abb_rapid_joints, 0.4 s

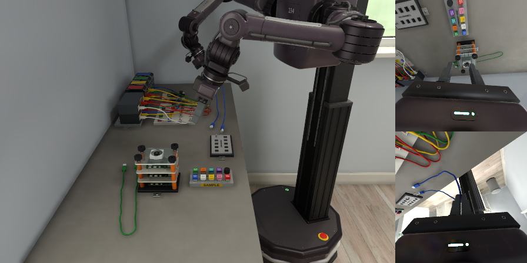R joints 120 60 -144 102 -74 45 -9, 335 -299 170, -49 37 -79, -72 -68 13, 3. L joints 92 65 -86 100 -74 -1 97, 555 293 249, 34 -17 -93, 47 88 1, 40. Torso joints 775. Base. Camera 734 1112 640, -19 -86 -47, -97 23 -3
T_ROB_R: MoveAbsJ [120.2,59.6,-143.6,102.4,-73.7,45.1,-8.6], vmax, fine, tool0;
T_ROB_R: g_MoveTo 2.9;
T_ROB_L: MoveAbsJ [92.2,65.5,-85.5,100.4,-74.0,-1.1,96.8], vmax, fine, tool0;
T_ROB_L: g_MoveTo 40.2;
Set_torso [775.2];
Set_base [0.0,0.0,0.0];

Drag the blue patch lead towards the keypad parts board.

T_ROB_R: MoveAbsJ [110.5,63.6,-139.2,102.0,-74.5,28.3,-19.6], vmax, fine, tool0;
T_ROB_R: g_MoveTo 0.0;
T_ROB_L: MoveAbsJ [92.1,65.5,-85.6,100.4,-73.9,-1.1,96.8], vmax, fine, tool0;
Set_base [0.1,0.2,0.0];
